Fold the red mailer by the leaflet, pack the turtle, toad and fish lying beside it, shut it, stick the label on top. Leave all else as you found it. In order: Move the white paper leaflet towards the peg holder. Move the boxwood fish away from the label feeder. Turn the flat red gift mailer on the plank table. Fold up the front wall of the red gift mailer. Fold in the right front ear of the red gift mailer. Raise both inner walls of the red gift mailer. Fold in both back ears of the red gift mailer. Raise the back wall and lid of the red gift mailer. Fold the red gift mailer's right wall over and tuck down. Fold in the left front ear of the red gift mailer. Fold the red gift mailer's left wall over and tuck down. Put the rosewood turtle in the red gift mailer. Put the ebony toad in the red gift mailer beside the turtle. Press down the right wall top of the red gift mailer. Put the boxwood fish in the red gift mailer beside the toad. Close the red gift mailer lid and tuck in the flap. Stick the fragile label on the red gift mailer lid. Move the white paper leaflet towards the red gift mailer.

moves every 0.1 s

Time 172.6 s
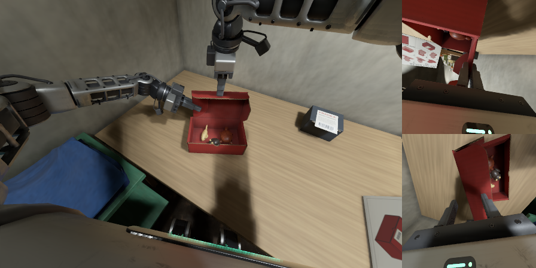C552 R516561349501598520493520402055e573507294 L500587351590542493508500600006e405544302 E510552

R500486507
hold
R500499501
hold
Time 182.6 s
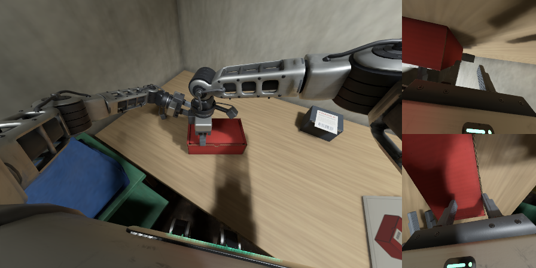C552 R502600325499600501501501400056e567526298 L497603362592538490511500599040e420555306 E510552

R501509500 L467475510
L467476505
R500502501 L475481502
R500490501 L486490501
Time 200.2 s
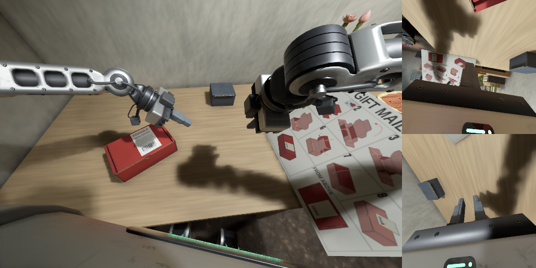C552 R535569316498591541501541409020e606509277 L492581325574567501499500600000e390524290 E510552

B501500476
R499500501 L499500500 B500500488
L498500500
R499500500
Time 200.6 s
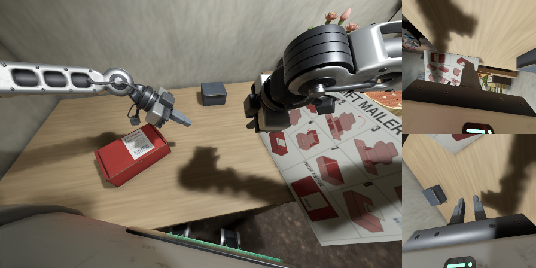C552 R535569316498591541501541409020e606509278 L491582325574567501499500600000e390524290 E510552

hold
hold
hold
E496499
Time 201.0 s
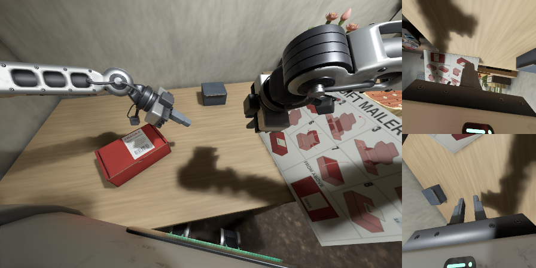C552 R535569316499591541501541409020e606509278 L491582325574567501498500600000e390524290 E510552

E476494
E445484
E414475
E395469
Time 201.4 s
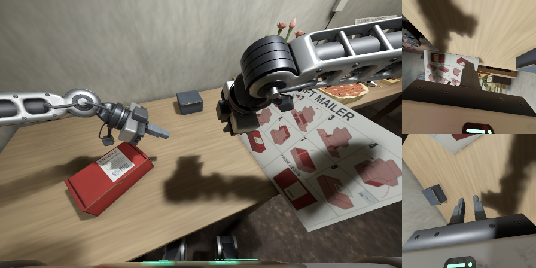C548 R513570320489591540523541412020e591510300 L469583318572567519474500597000e379525260 E496548

E396470
E417476
E450486
hold
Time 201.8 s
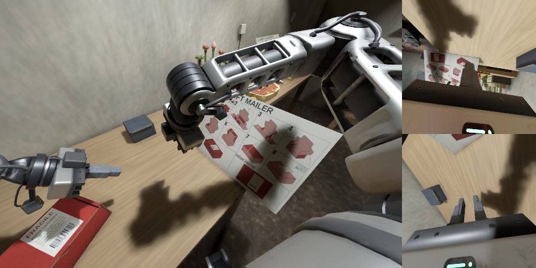C543 R483572318476591534551541425020e563512325 L441585301561567542444500583000e376527216 E477542

hold
hold
hold
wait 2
R507494507497504500520 L497498498500501500540
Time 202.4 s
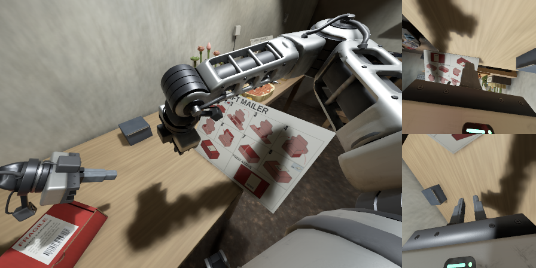C543 R481572317476591533552541425020e561513326 L440585300561567543442500582000e376527214 E476542

R515487514494508501500 L493496496500502500540
R522482519491511501500 L491495495500502500540
R525481522490513501500 L491495495500502500540
R526480522489514501500 L490495494500502500540
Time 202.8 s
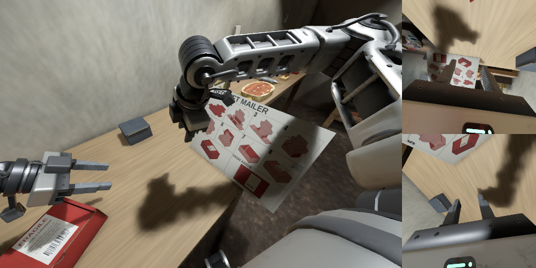C543 R490565325479594525539532414040e572513323 L437583298562567541445500583073e376528211 E476542

R527480522489514501500 L488494494500502500537
R527481520489514501500 L487493493500503500500
R527483519489514501500 L486493493500503500500
R527485518489514500500 L486493493500503500500
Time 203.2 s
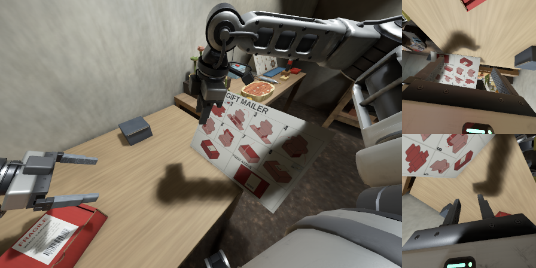C543 R501557334481597513519516403040e583514320 L431580295563567539448500585110e376528206 E476542

R527485517489514500500e514498492 L486492492500503500500
R527486515489514501500 L486492492500504500500
R527488514490514501500 L485492492500504500500
R527490514490513501500 L486493493500503500500
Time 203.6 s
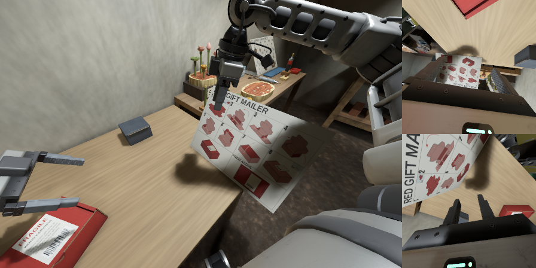C543 R513551341482598500498500400040e589514316 L425577291565567535453500588110e376528202 E476542

R527491513489513501500 L486492493500503500500
R527493511489514500500 L486492492500503500500
R526495510489514500500 L485493492500503500500
R526496509489514501500 L485493492500503500500
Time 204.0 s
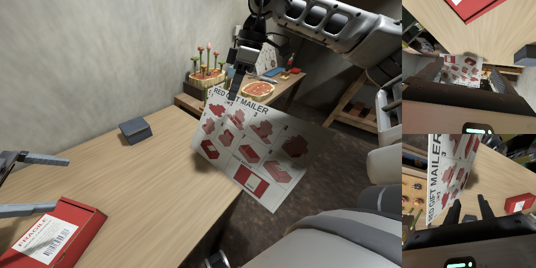C543 R525548346480597488478483404040e593515314 L418573288567567533457499590110e377528198 E476542

R526497509489514501500 L486492493500503500500
R527499508489514501500 L487493493500503500500
R526500507489514501500 L486493493500503500500
R525502507489514500500 L488493493499503500500
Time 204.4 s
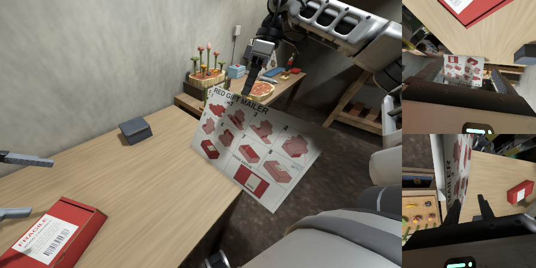C543 R535547350475594478461469413040e597518312 L413571285568567530460499592110e377528196 E476542

R525504506489514500500 L489494494500503500500
R525506505490513501500 L490495495500503500500
R524507504490513501500e507503495 L492496495
R520506504491511500500e505501495 L493496496500501500500
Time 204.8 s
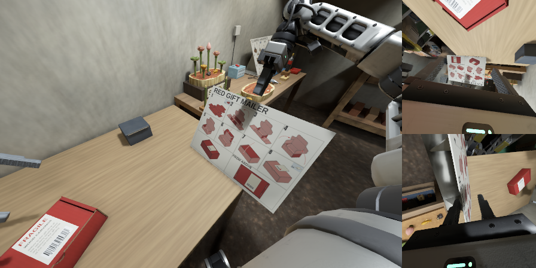C543 R547549353467589467443454432040e600520310 L408568282569567527464500593110e377528195 E476542

R514504503494508500500 L494497497500501500500
R507502502497504500500 L496498499500501500500
hold
L500500500
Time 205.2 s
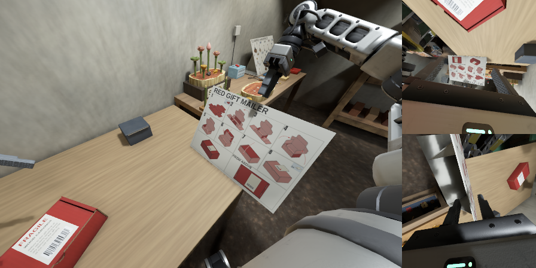C543 R551550354464587465438450439040e600520309 L406567281570567526465500594110e377528195 E476542

R500500500500500500500
hold
hold
R497509497
R493517494
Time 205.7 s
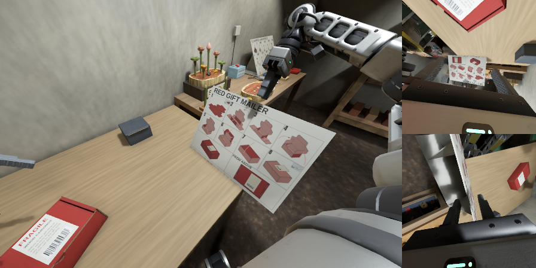C543 R550553353465587465438450439040e601521309 L406567281570567526465500594110e377528195 E476542

R492520492
R492520492
R492520492
R493518493
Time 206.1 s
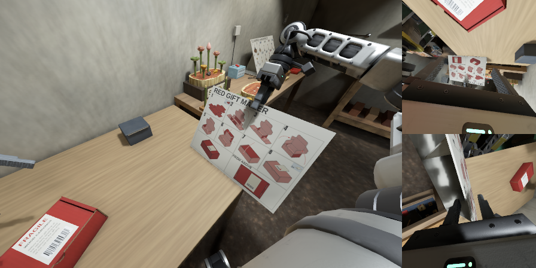C543 R547561350465587465438450439040e603524308 L406567281570567526465500594110e377528195 E476542

R496510496
R499503499
hold
hold
R500500500500500500460
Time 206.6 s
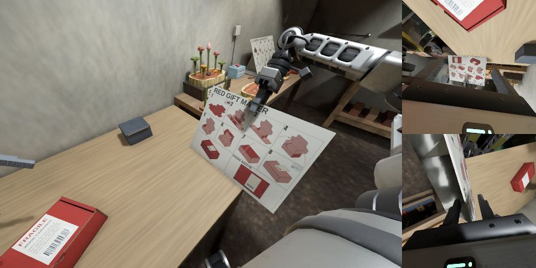C543 R546563349464587465438450439040e603524307 L406567281570567526465500594110e377528195 E476542

hold
hold
hold
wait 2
R500485500
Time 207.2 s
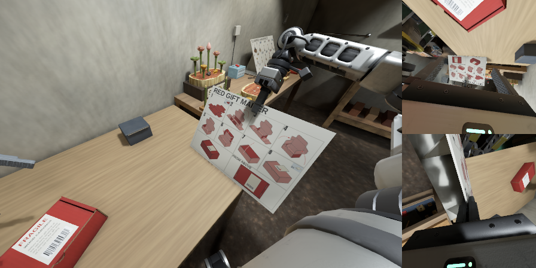C543 R546563349465587465438450439003e603524307 L406567281570567526465500594110e377528195 E476542

R499472500
R492469497500496501500
R485470493501490502500
R477471486502484504500
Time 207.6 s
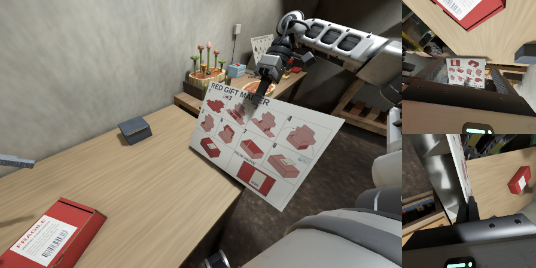C543 R543553347468587462442450436003e600521309 L406567281570567526465500594110e377528194 E476542

R474490486501483501500e485492511
R472501489499482500500e481491513
R472501488499482500500
R473499486499482500500
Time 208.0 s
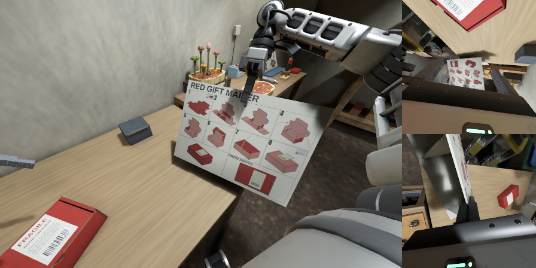C543 R532551342478587455462450422003e592517315 L406567281570567526465500594110e377528195 E476542

R473499487500482501500
R473500489500482501500
R473499489499482500500
R473499488499482500500
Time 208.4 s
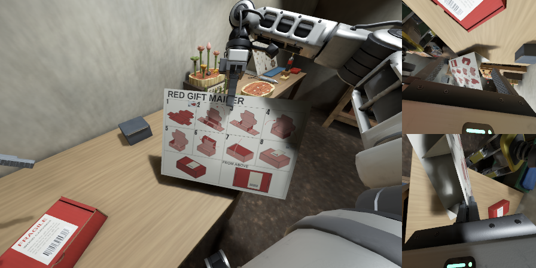C543 R520550336491587451485450415003e581516321 L406567281570567526465500594110e377528195 E476542

R473500488499482500500
R473499489499483500500e470488508
R473499489500483500500e468484506
R473499489500482501500e467484504
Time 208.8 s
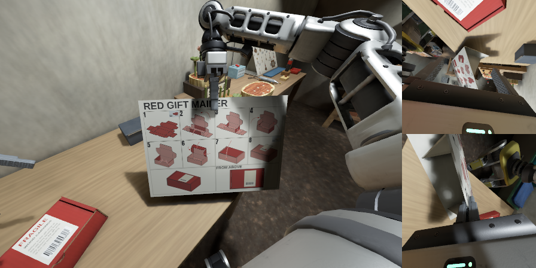C543 R508551331505587450509450414003e568512324 L406567281570567526465500594110e377528195 E476542

R473499489500482501500e466487503
R473499489500482500500e464486501
R473499489500482500500e463487499
R473499490499482500500e462487496
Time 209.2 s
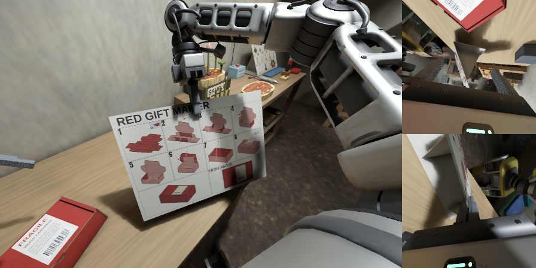C543 R496551326518587454533450420003e553506324 L406567281570567526465500594110e377528195 E476542

R473499490500482500500e462488494
R473499490500482500500e461488492
R473500490500482500500e462491491
R474502491500483499500e462492488
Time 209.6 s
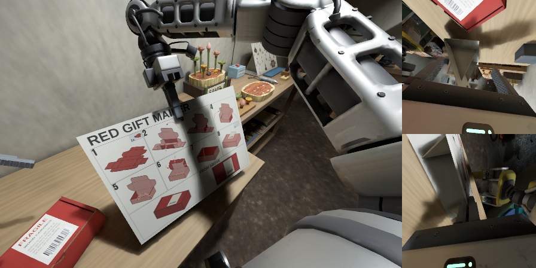C543 R484551322530587461554450432003e536501321 L406567281570567526465500594110e377528195 E476542

R477506492500485499500e466496489
R484512494500490500500
R492518497499495500500
R498518499499498500500
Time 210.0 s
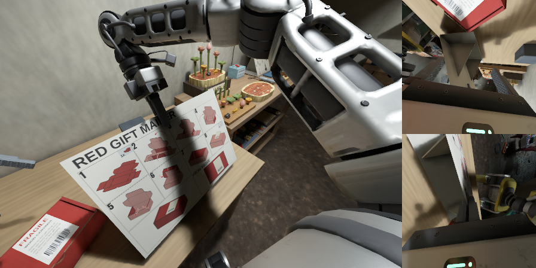C543 R477556319537587466564450442003e526502318 L406567281570567526465500594110e377528195 E476542

R500515500
R501513499500500499500
R500511500
R500506500
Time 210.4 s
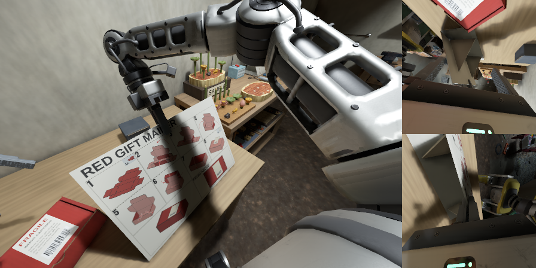C543 R477563319537587467564450442003e526505319 L406567281570567526465500594110e377528195 E476542

R500502500
hold
hold
R500500500500500500527
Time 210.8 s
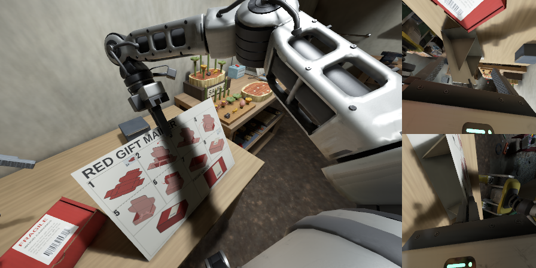C543 R477563319537587466564450442003e526505319 L406567281570567526465500594110e377528195 E476542

hold
hold
hold
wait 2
R500499500
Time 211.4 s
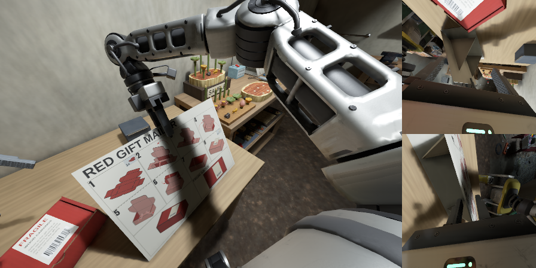C543 R477563319537587466564450442030e526505320 L406567281570567526465500594110e377528195 E476542

R498494502
R494487505
R491479508
R489474510
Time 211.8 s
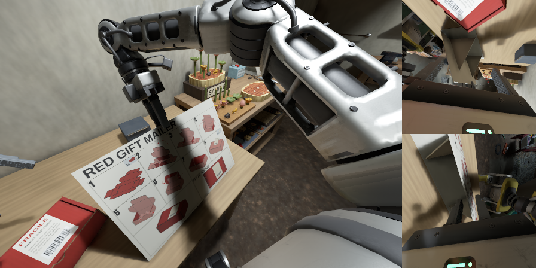C543 R474556322537587466564450442030e523505318 L406567281570567526465500594110e377528195 E476542

R489473510e480491487
R490476509e477485481
R493485506e483488484
R498494502
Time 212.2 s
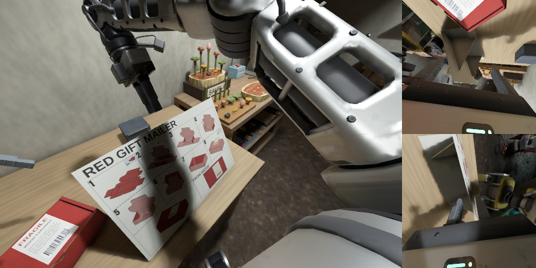C542 R470548325537587466564450442030e515500311 L406567281570567526465500594110e377528195 E476542

hold
hold
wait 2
R500501500
hold
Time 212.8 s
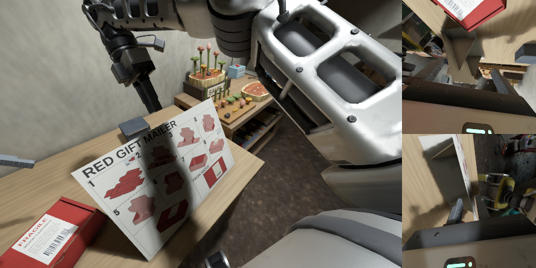C543 R471548325537587466564450442030e515499311 L406567281570567526465500594110e377528195 E476542

hold
hold
R500492500500500500540e496492493
R500485500500500499540e491485485
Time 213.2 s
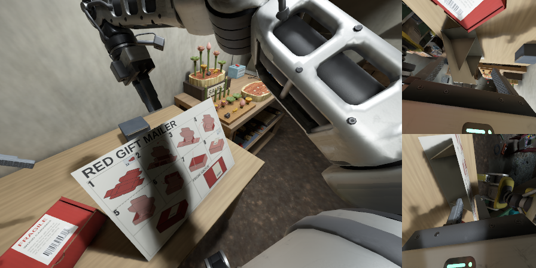C543 R471546325537587466564450442044e514498310 L406567281570567526465500594110e377528195 E476542

R499482499500500499540e487483479
R499485499500500500540e486484478
R500490501501500501540e491489485
R500496501
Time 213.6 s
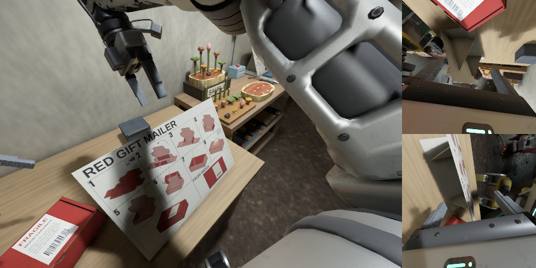C542 R471540325537587467564450442110e510492302 L406567281570567526465500594110e377528195 E476542

R500500500500500500500
hold
hold
hold
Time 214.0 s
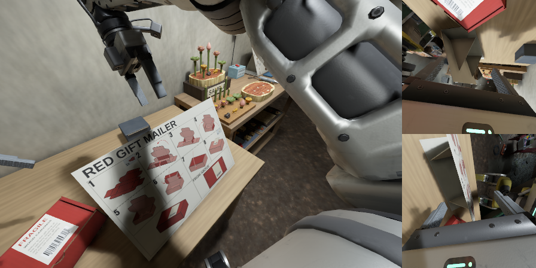C543 R470540325537587467564450442110e509492302 L406567281570567526465500594110e377528195 E476542

hold
hold
hold
hold
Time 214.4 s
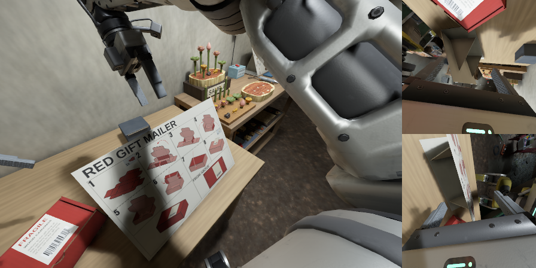C543 R470540325537587467564450442110e509492302 L406567281570567526465500594110e377528195 E476542

hold
hold
hold
hold
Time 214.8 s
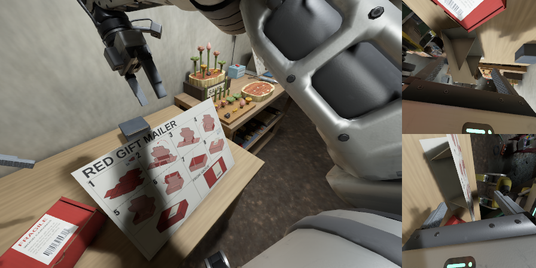C543 R470540325537587467564450442110e509492302 L406567281570567526465500594110e377528195 E476542

done
